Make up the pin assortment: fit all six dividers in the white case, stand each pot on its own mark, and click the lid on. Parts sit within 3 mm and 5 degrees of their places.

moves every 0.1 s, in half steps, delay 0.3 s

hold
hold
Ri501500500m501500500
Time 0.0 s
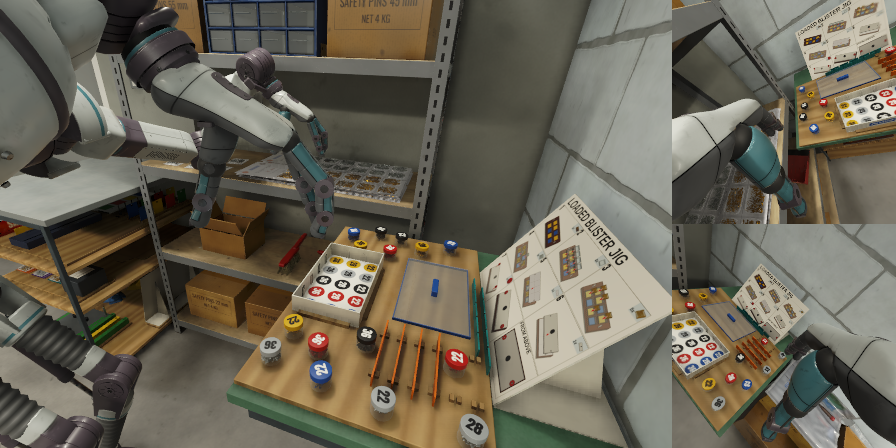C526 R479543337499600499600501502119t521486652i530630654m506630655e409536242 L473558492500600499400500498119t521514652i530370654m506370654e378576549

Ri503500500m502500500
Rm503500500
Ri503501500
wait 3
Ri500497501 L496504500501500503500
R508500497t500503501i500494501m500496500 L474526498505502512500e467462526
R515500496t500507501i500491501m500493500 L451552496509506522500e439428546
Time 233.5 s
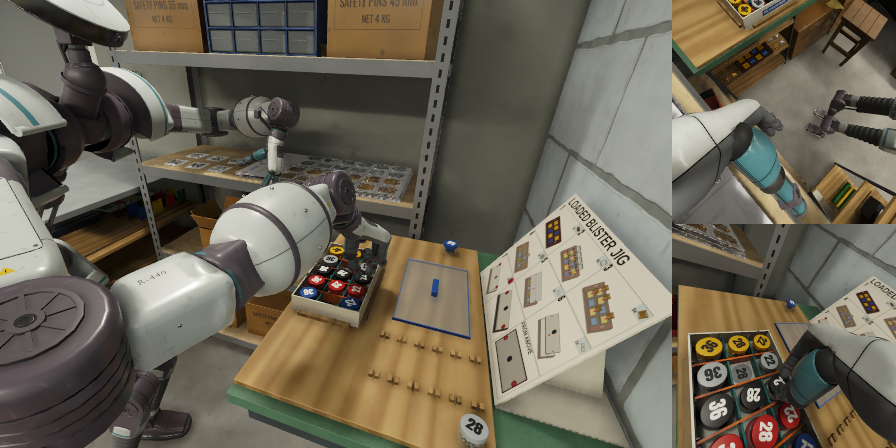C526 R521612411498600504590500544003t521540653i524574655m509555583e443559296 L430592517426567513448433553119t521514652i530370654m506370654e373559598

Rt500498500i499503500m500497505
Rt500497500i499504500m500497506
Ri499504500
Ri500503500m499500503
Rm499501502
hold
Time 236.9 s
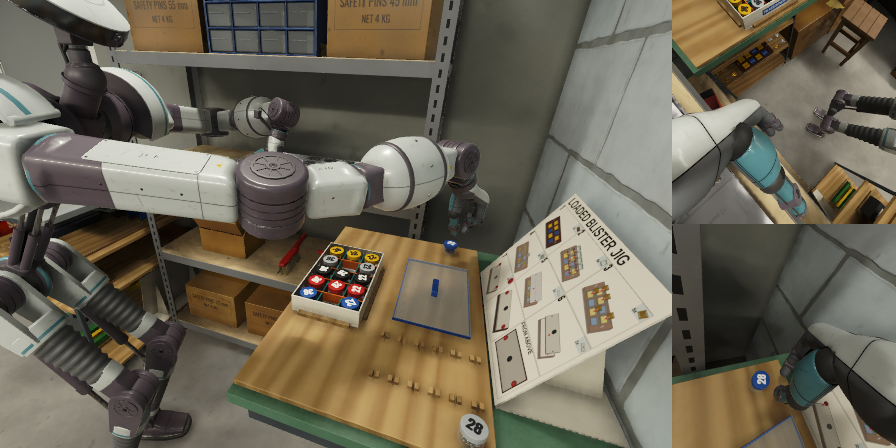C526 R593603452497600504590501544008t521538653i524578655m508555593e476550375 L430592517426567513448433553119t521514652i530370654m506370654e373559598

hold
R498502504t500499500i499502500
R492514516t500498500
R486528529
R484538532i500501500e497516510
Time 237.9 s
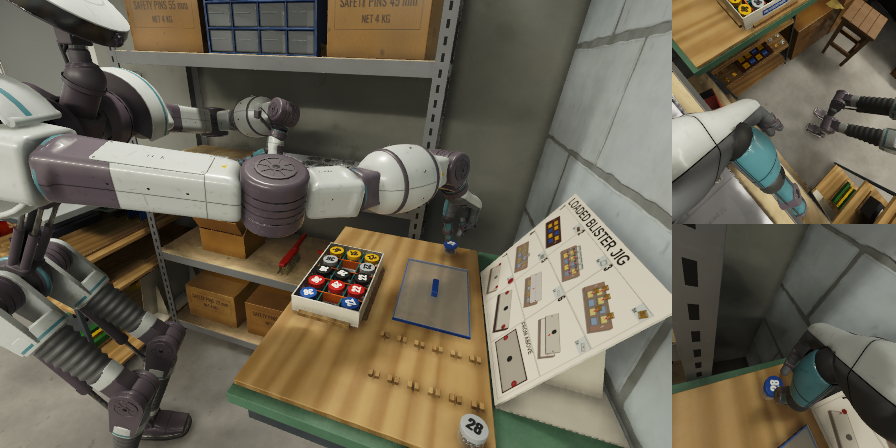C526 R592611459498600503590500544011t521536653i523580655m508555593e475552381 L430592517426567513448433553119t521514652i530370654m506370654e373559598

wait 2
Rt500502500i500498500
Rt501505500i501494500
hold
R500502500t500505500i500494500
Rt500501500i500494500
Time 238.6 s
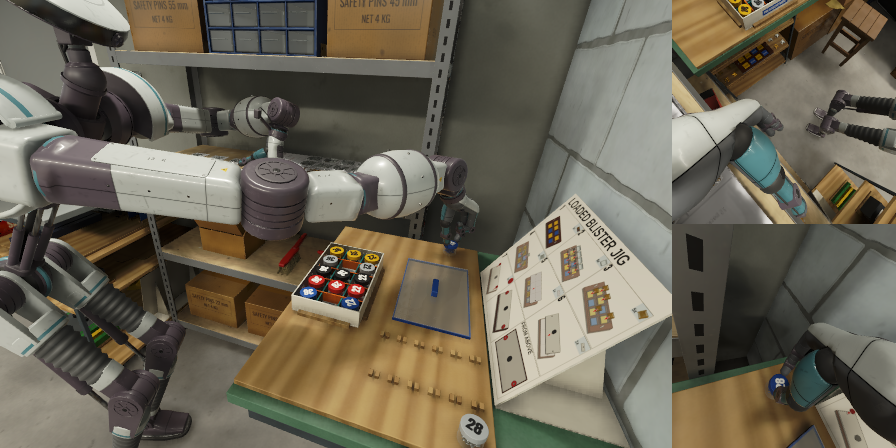C526 R591613460498600503590500544010t521536653i523579655m508555593e475554382 L430592517426567513448433553119t521514652i530370654m506370654e373559598

Rt500499500i501494500
Rt500502499i500498499
Rt501506499i501495498m500500499
Rt501510498i501492497m500499496
Rt501512497i502490497
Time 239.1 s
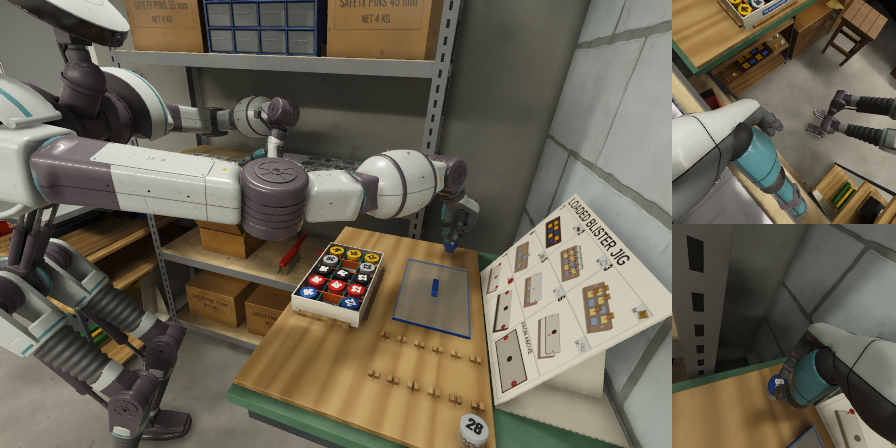C526 R591613460498600504590500544004t521539654i524572656m508555593e475554382 L430592517426567513448433553119t521514652i530370654m506370654e373559598

Rm500500496
Rm500500496
Rm500500496
hold
R500500500m500500496
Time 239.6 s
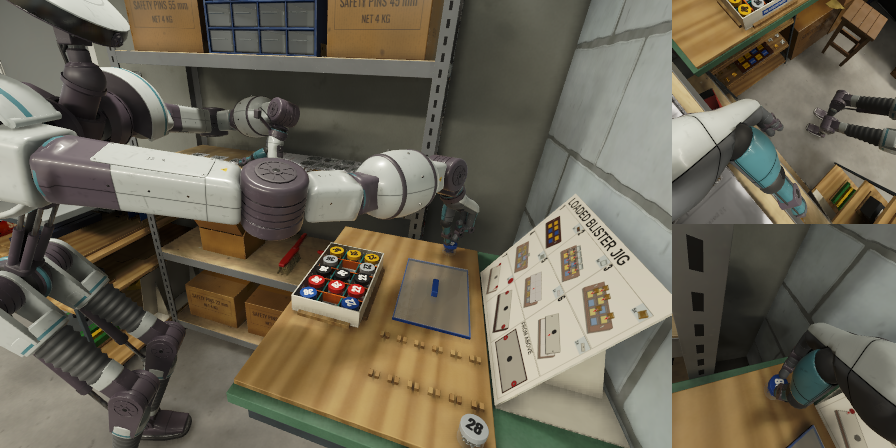C526 R591613460498600504590500544003t521539654i524572655m508554588e475554382 L430592517426567513448433553119t521514652i530370654m506370654e373559598

R500486500
R498468499t501509497i501491497m500500496
R496440496t501506498i501494498m500501497
R486426488i500495499m500501499
R460430469t501506499m500501501e504472412
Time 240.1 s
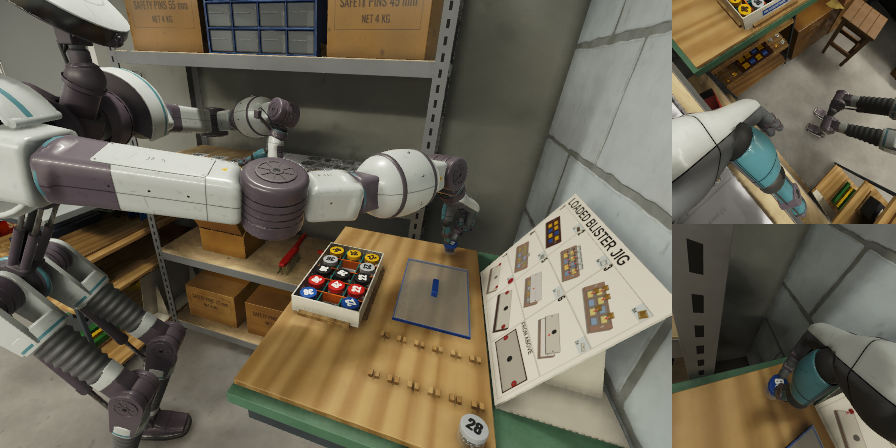C526 R591612460498600503590500544003t521540653i525573655m509554582e475554382 L430592517426567512448433553119t521514652i530370654m506370654e373559598

R433454446i500495498m500500502e495486368
R417480429i501493498e485502352
R411492427t500507498e478510361
R409500428t501508498i502492498m500500499e470512371
R410502430t501509498i502491497m500501498e466510380
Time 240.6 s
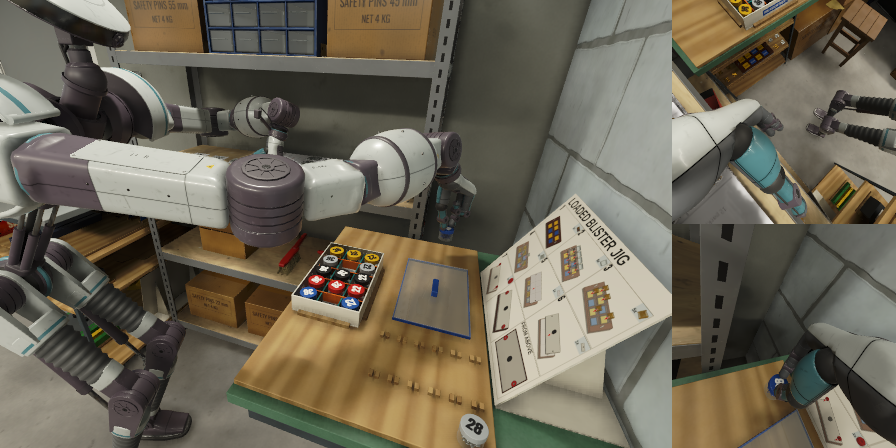C526 R582598453499600503590499544004t521540653i524573655m509555582e476548365 L430592518426567512448433553119t521514652i530370654m506370654e372559598

R410502430t501510497i501490496m500501497e462506387
R408504429e458504392
R409502428t501511497i501490497
R411502428m500500499
R411502428
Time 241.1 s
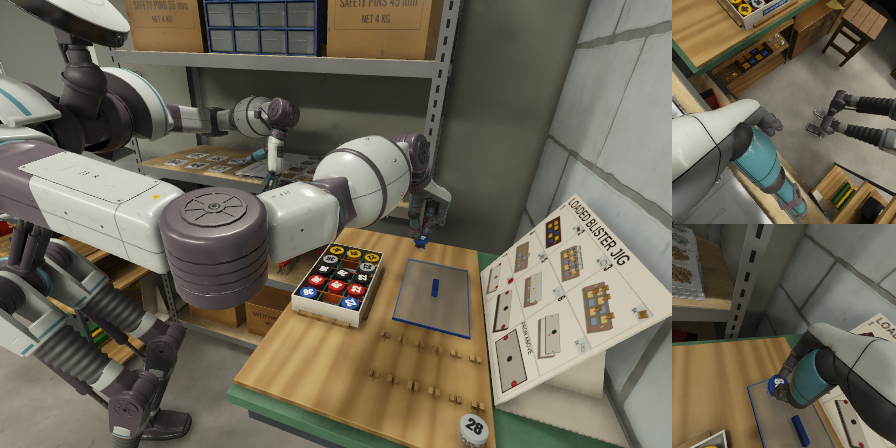C526 R559597435499600503590499544004t521539654i524573655m509556580e468551333 L430592517426567512448433553119t521514652i530370654m506370654e372559599

R411502428e442500406
R409502428e438496409
R411500428e437492415
R410500430e432496417
R410502430e428496420
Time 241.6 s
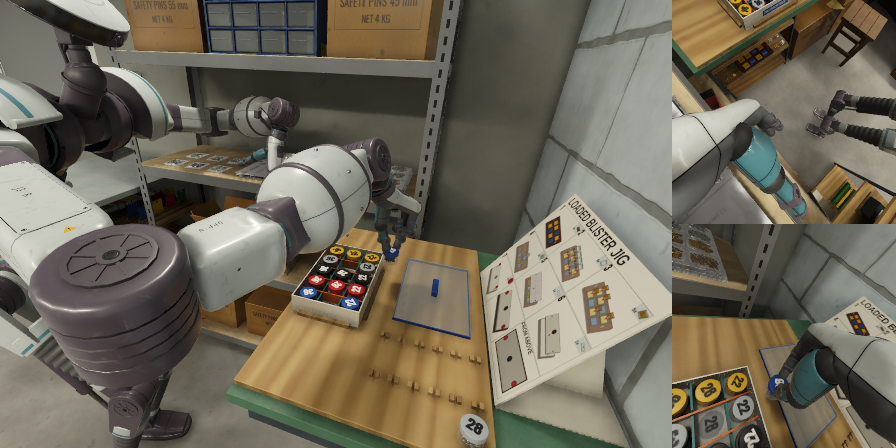C526 R536597418499600504590499544004t521540653i524573655m509556579e454552309 L430592517426567512448433553119t521514652i530370654m506370654e372559598

R413504432e428496426
R419504435e428492430
R430504443
R439508452
R455514464
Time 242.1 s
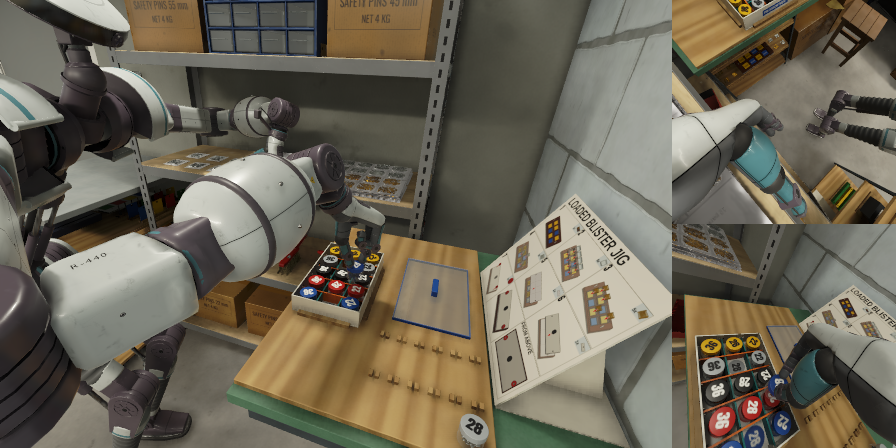C526 R514597401499600504590499544004t521540653i524573655m509556579e437551288 L430592517426567512448433553119t521514652i530370654m506370654e372559598

R470520476t501510498i501491497
R486516488t501507498i501493498
Rt501505499i501495499m500499502
R500500500m500499503
Rm500499504
